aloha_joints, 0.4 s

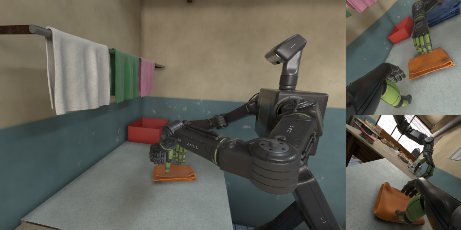R joints 50 27 -61 83 107 -56 -64, 460 24 65, -3 40 -91, -6 91 41, 50, tips 15 14 124, 21 79 125, 4 79 125, -12 80 121, -27 82 110. L joints 67 62 -71 100 94 -50 -21, 506 227 131, 5 -7 -100, -61 79 -9, 49, tips 14 -15 125, 21 -79 125, 4 -79 125, -13 -80 121, -28 -82 109. Torso joints 463. Base. Camera 325 858 487, 23 -95 -21, -97 -24 4
[1.169, 1.079, -1.246, 1.745, 1.632, -0.875, -0.372, 0.52, 0.014, -0.015, 0.125, 0.021, -0.079, 0.125, 0.004, -0.079, 0.125, -0.013, -0.080, 0.121, -0.028, -0.082, 0.109, 0.874, 0.475, -1.069, 1.444, 1.860, -0.971, -1.122, 0.52, 0.015, 0.014, 0.124, 0.021, 0.079, 0.125, 0.004, 0.079, 0.125, -0.012, 0.080, 0.121, -0.027, 0.082, 0.110, 0.463, 0.000, 0.000, 0.000]

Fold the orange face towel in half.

[1.168, 1.080, -1.246, 1.746, 1.632, -0.874, -0.372, 0.51, 0.015, -0.015, 0.125, 0.021, -0.079, 0.125, 0.004, -0.080, 0.125, -0.013, -0.080, 0.121, -0.027, -0.081, 0.109, 0.954, 0.301, -0.999, 0.993, 2.026, -1.247, -1.484, 0.52, 0.015, 0.014, 0.124, 0.021, 0.080, 0.125, 0.004, 0.079, 0.125, -0.012, 0.080, 0.121, -0.027, 0.082, 0.110, 0.464, 0.000, 0.000, 0.000]
